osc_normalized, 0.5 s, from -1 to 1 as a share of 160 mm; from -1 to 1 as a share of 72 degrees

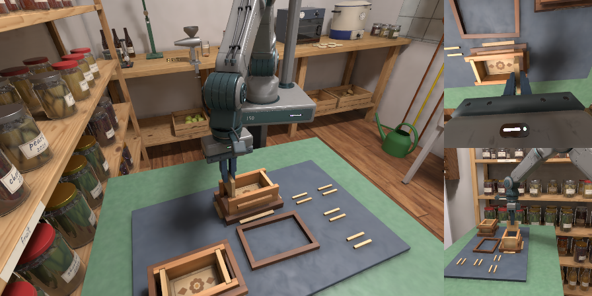R 609 -189 133, 0 0 -100, 30 -95 0, 9. Base. Camera 1031 -204 516, -82 1 -57, 4 100 -5

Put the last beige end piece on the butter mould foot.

[-0.001, 0.005, -0.226, 0.000, 0.000, 0.000, 1.00, 0.000, 0.000, 0.000]
